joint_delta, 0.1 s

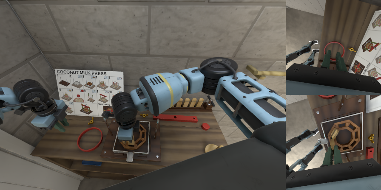R joints 104 18 -101 112 83 -80 25, 364 -24 146, 0 0 -100, 94 -35 0, 7. L joints 119 45 -116 103 -86 73 -56, 478 253 171, -1 2 -100, 94 -35 -1, 18. Torso joints 475. Base. Head -16 45. Camera 144 -22 618, 68 -19 -71, -27 -96 0

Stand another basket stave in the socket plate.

R496497498498496503501493 L500501500501500500500500 B500500500
